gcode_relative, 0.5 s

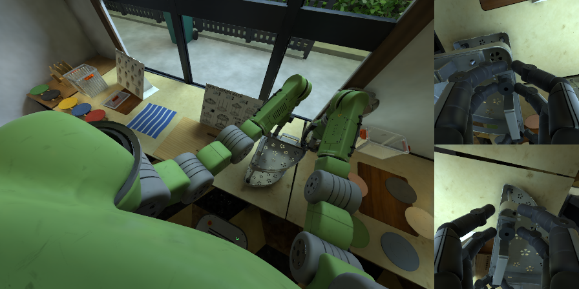R 618 -193 321, -1 0 -100, -98 -21 1, 29, tips 19 -22 147, 18 22 147, -18 23 146, -18 -23 147. L 618 -24 322, 0 0 -100, 98 -21 0, 3, tips 18 13 145, 18 -7 143, -18 -18 147, -18 18 146. Base. Camera 98 29 906, 47 24 -85, 45 -89 0

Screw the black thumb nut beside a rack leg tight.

T1 G91 G1 X9.1 Y5.4 Z0.4 A0.1 B-0.1 C31.8 S13.2
T1 M100 (thumb) 0.0 8.1 -1.1
T1 M100 (index) 0.0 -7.1 -0.9
T1 M100 (middle) 0.0 -6.3 -1.0
T1 M100 (ring) 0.0 5.7 -0.6
T2 G91 G1 X7.8 Y-5.3 Z0.2 A0.0 B-0.2 C-31.8 S17.5
T2 M100 (thumb) 0.0 4.8 1.1
T2 M100 (index) 0.0 -8.4 1.2
T2 M100 (middle) 0.0 -5.9 1.2
T2 M100 (ring) 0.0 6.2 1.0
